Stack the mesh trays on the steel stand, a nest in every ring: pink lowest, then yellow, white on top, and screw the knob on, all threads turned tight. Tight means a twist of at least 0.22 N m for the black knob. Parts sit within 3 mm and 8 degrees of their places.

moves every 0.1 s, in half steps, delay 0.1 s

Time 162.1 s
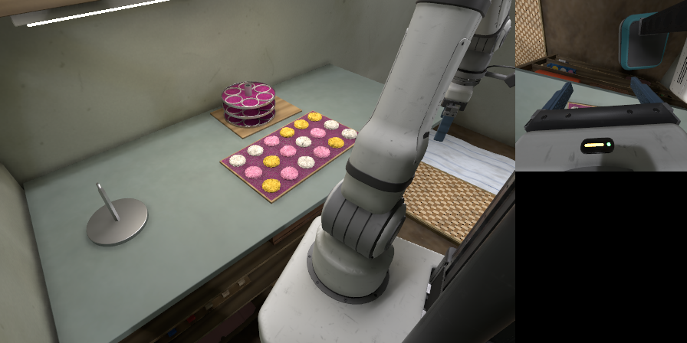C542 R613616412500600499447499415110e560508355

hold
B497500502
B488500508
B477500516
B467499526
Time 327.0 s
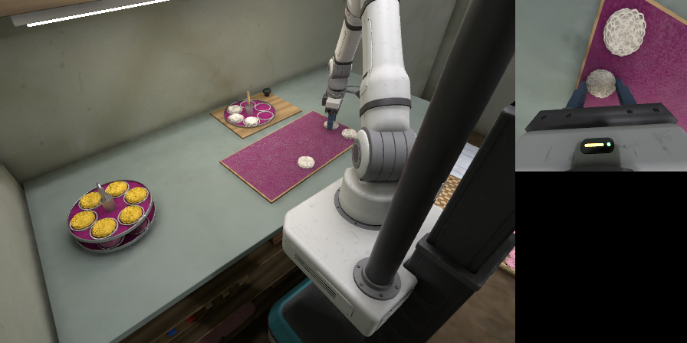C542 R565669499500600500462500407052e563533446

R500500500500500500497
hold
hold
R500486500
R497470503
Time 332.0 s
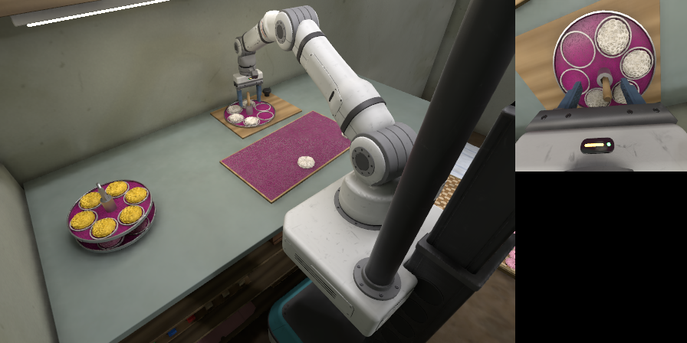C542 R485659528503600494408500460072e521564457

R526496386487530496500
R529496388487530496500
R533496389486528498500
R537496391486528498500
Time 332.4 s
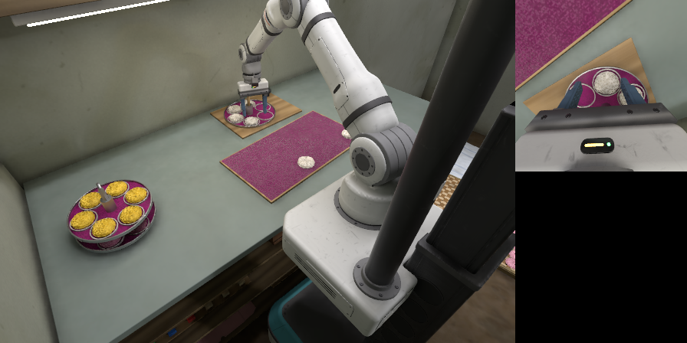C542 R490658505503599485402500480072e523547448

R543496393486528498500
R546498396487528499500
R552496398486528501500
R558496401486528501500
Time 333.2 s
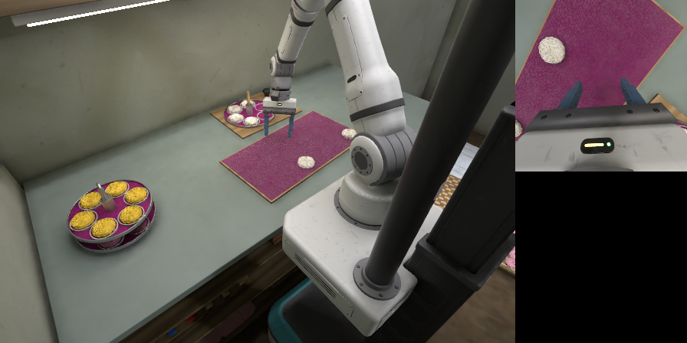C542 R512657464493595469402499520072e536526433

R572498415487528502500
R570500417489526503500
R563504428492522503500
R550508442493518502500
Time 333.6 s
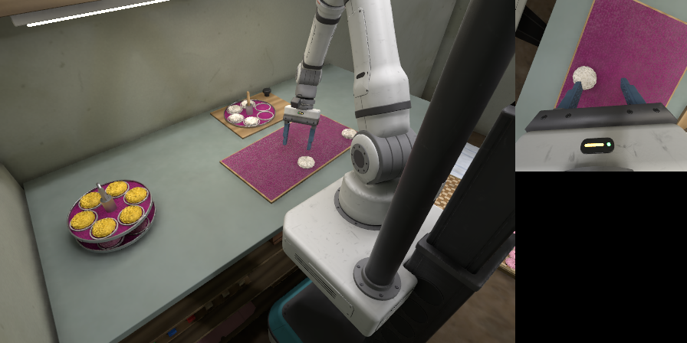C542 R527656447484592464408499538072e546520428

R531514463494512500500
R516516482497506500500
R507512495
R503506497
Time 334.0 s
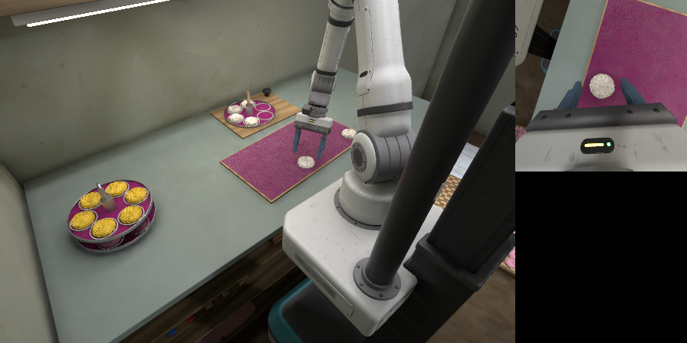C542 R533659441481591463411500545072e551519428

hold
hold
hold
R500508500499500501497
R500520500
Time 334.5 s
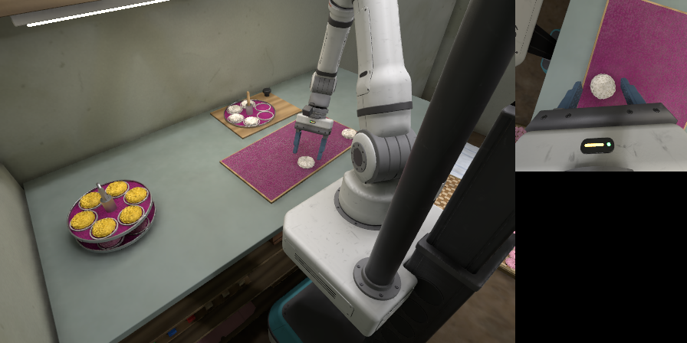C542 R533660441481591462411500545072e551520429

R499532501
R499534501501500499497
R499530499
R499520499500500500497
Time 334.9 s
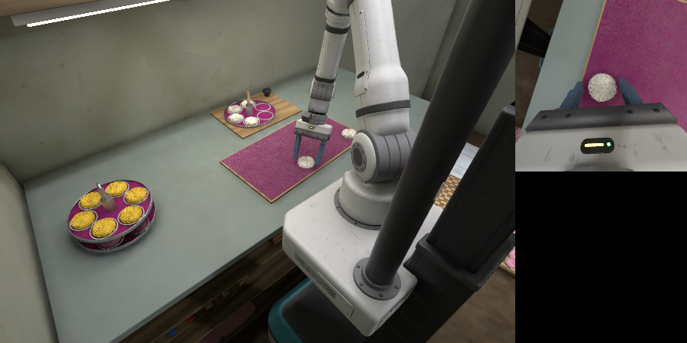C542 R533666441481591462411500545067e550523433

R500510500
R500502500500500500497
hold
R500500500500500500497
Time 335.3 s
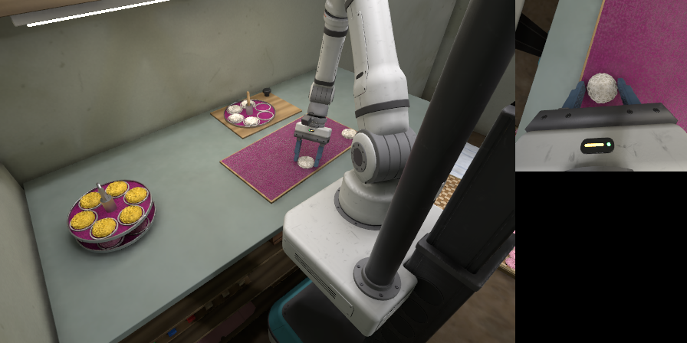C542 R532667441481590462411500545061e549525436

hold
R500500500500500500497
hold
R500498500500500500497
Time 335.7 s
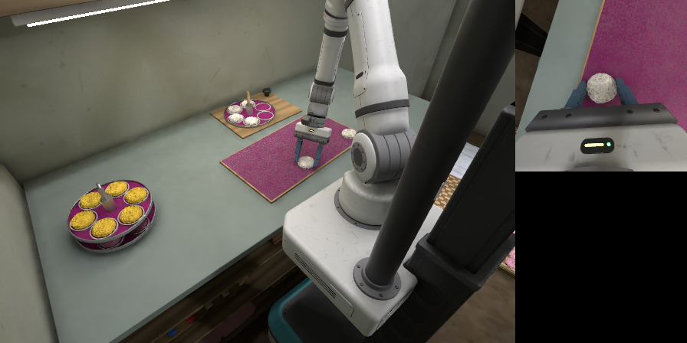C542 R532668441481590462411500545056e549525436

hold
R500500500500500500497
hold
R500500500500500500497
hold
R500498500500500500497
hold
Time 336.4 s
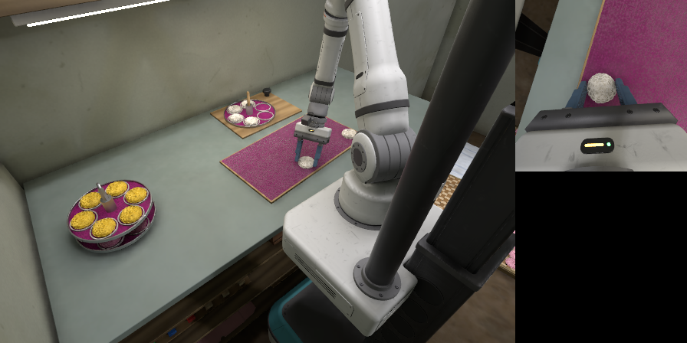C542 R532667441481590462411500545053e549525436

R500486500
R499472504500502500500
R490456523500510500497
R480452549500518500500
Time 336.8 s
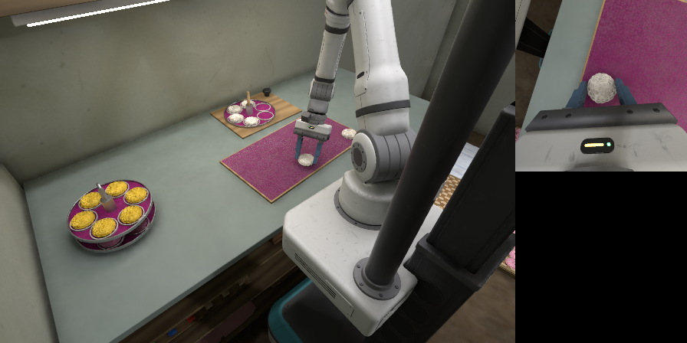C542 R532663442480590462412500548053e550522432

R467464578500528500500
R458484597500534500500
R454496607500536500500
R453498608500536500500
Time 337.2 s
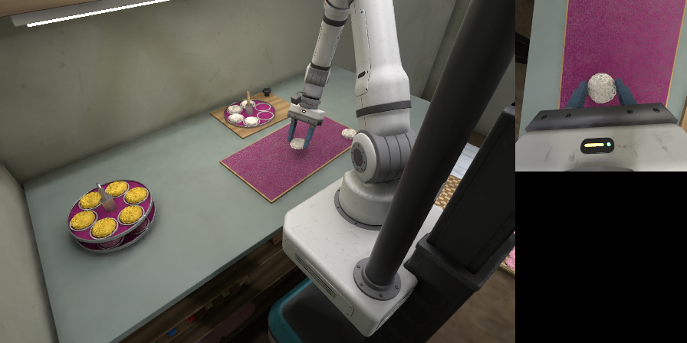C542 R525658458474591467422501563052e550522432

R454498607501538501500
R454498607501538501500
R454498610501536501500
R454496610501536501500
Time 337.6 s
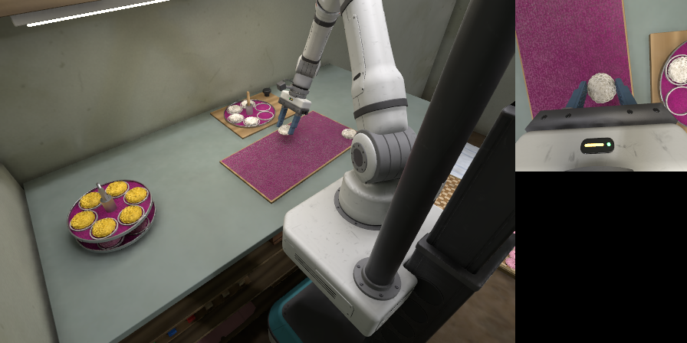C542 R515658479466591475441501581052e547528439

R455496608501538501500
R455496608501538501500
R455498608500536500500
R455500605500536500500
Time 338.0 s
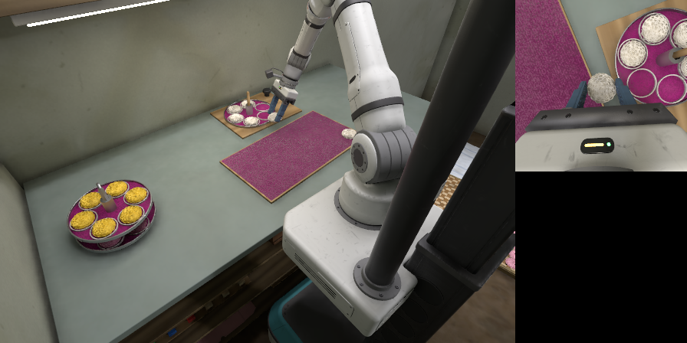C542 R506657502461591484464500593052e545536446

R460504594501532501500
R468508577501526501500
R481514550501518501500
R490516526
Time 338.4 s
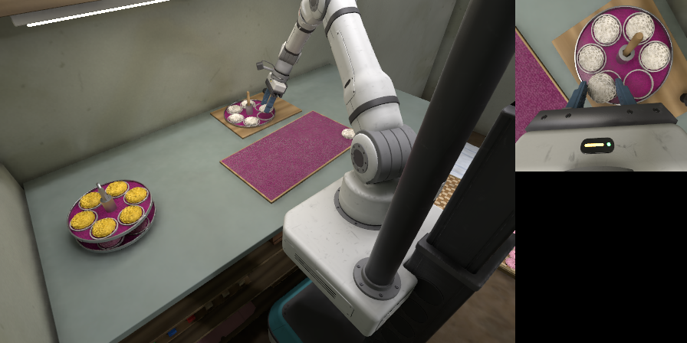C542 R498658519458591492483501599052e541545453

R498512509
hold
hold
R500500500
R500500500
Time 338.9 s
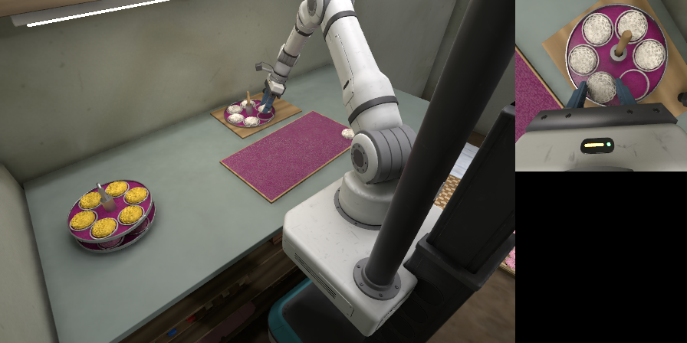C542 R498660521458591494485500599052e540548455

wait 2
R501506499
R500516497
R500524497
R499524499
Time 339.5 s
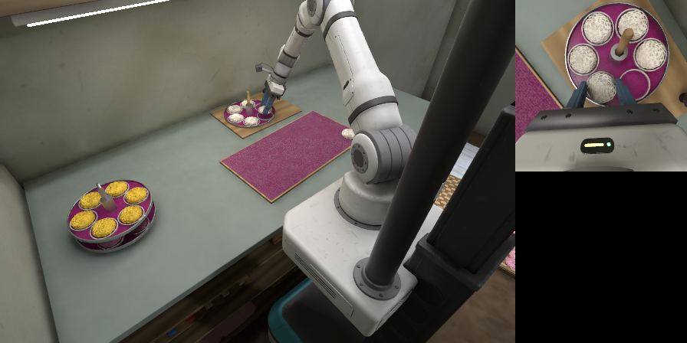C542 R498662521458591494485500599052e540549456

R499520499
R499514499500502500508
hold
R501502499500500500500
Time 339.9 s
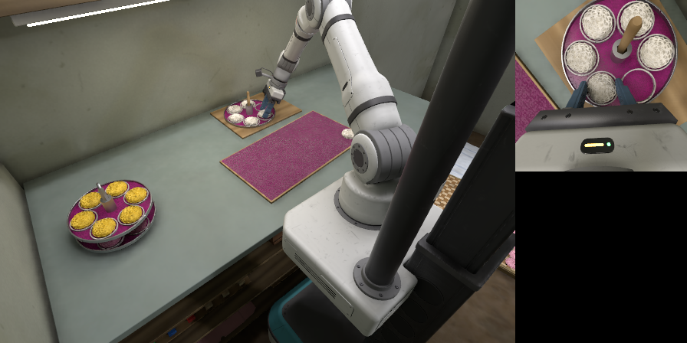C542 R497666521458591494486500599057e540551457

hold
hold
hold
R500484500
R504470498500500500512
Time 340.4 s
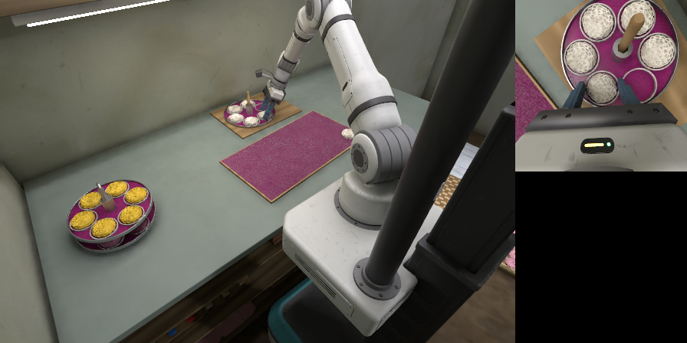C542 R498667521458591494486500599060e540551457

R528458487
R557458473
R584470458
R598486452
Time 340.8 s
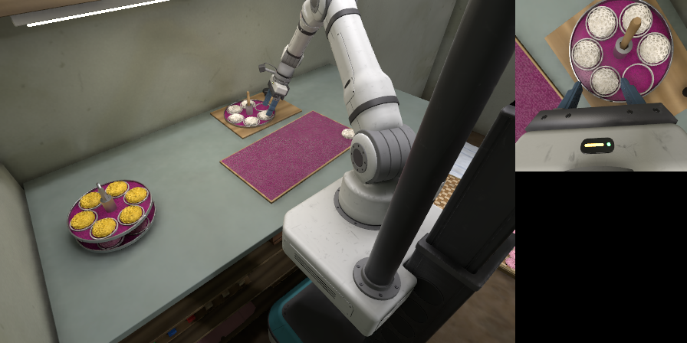C542 R505659517458591494486500599072e546542452

R604496448
R607498448
R607498448
R607496448
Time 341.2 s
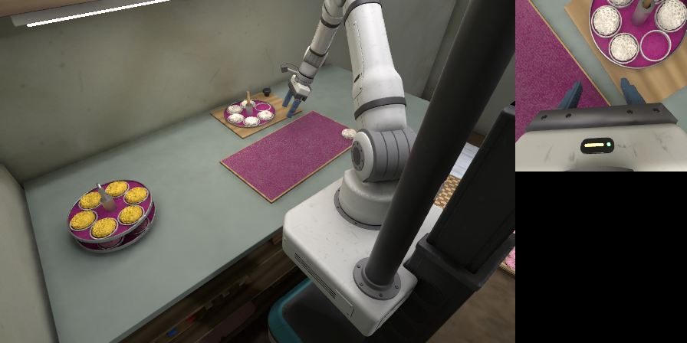C542 R526657507458590494486500599072e557535447

R605496447
R605496447
R605496450
R605498450
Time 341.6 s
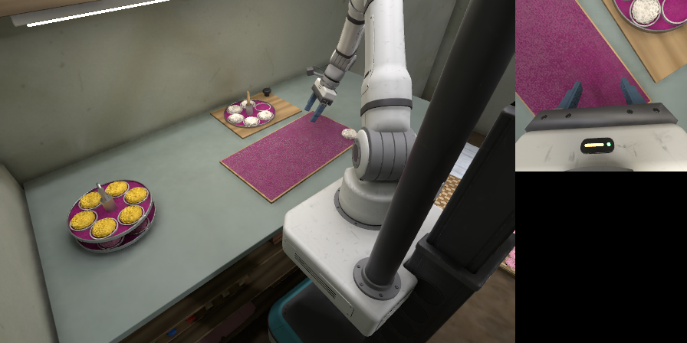C542 R545657498457590494486500599072e566531443

R607498448
R604498448
R593502455
R575510463
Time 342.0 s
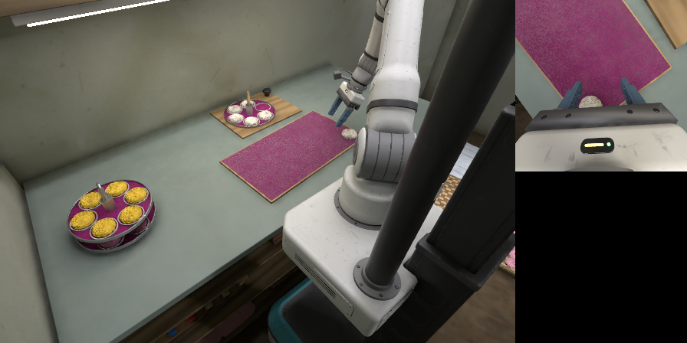C542 R566656488457590494486500599072e578528438

R548516477
R525518488
R508512497500500497500
hold
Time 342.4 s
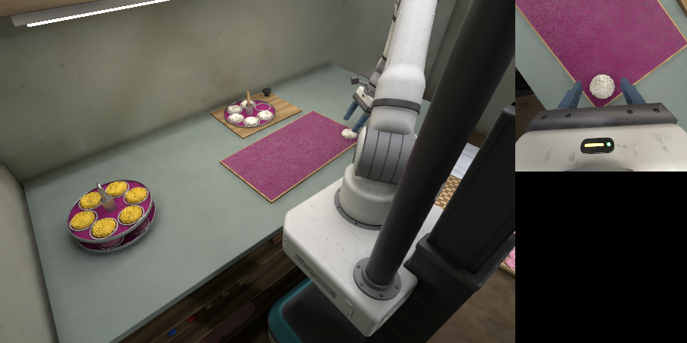C542 R577659482457590494486500599072e584529437

R500500500
hold
hold
R500508500500500500497
R500520500
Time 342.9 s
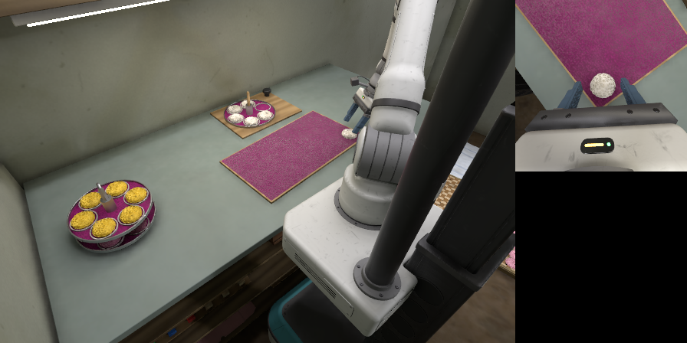C542 R578659482458591494486500599072e584529437

R499532501
R497536503500500500497
R499528504
R499518501500500500497
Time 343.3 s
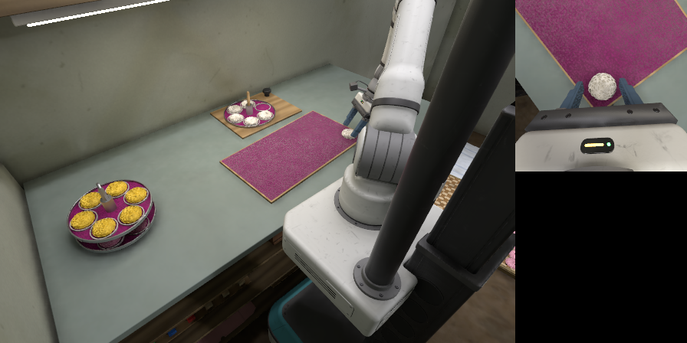C542 R577665482458591494486500599066e585532440

R500508500
hold
hold
R500500500500500500497
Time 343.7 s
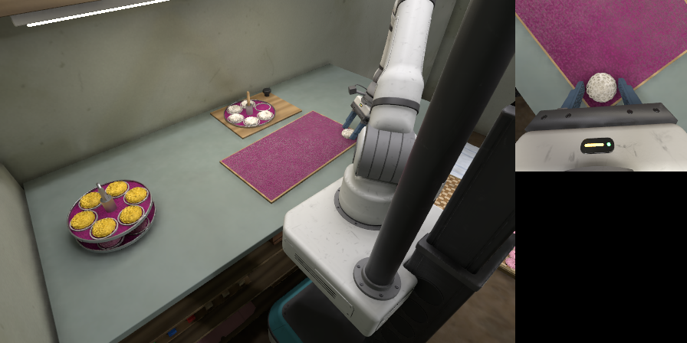C542 R577667483458591494486500599063e586534442

hold
R500500500500500500497
hold
R500500500500500500497
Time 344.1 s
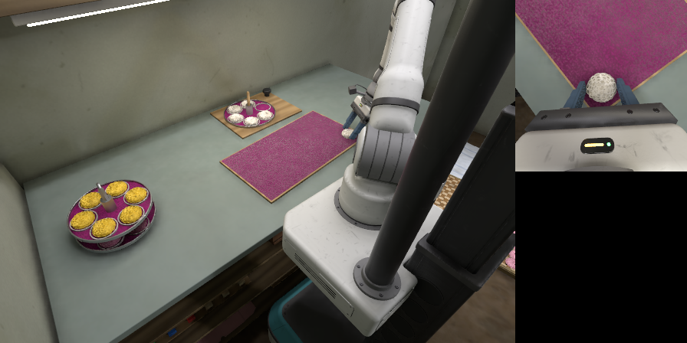C542 R577667483458591494486500599057e586534442

hold
R500500500500500500497
hold
R500500500500500500497
hold
R500500500500500500497
hold
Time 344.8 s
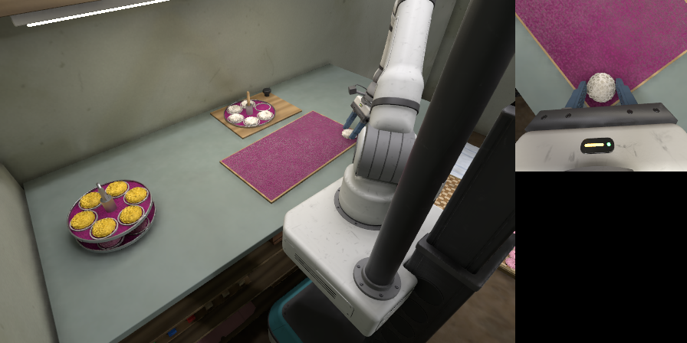C542 R577667483458591494486500599053e586534442

R500500500500500500497
R500498500
R500486500
R497470503
R478456515500500500497
R455452532
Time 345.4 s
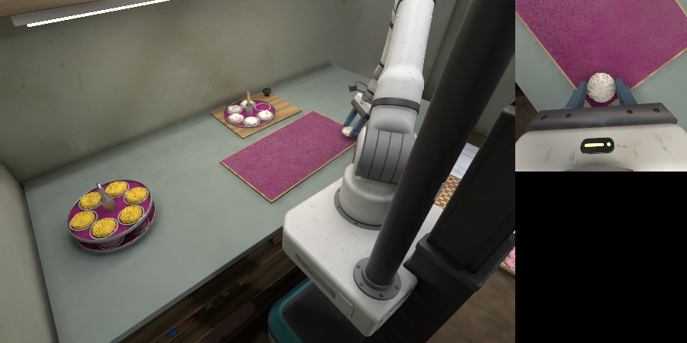C542 R577664483458591494486500599053e585532440

R427466550
R412484561
R405498565
R404498567
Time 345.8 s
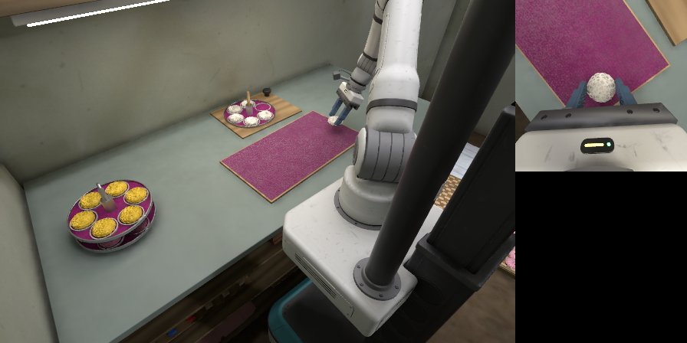C542 R562658493459591493486501599053e576530441

R403496565
R403496565
R404498567
R405498565
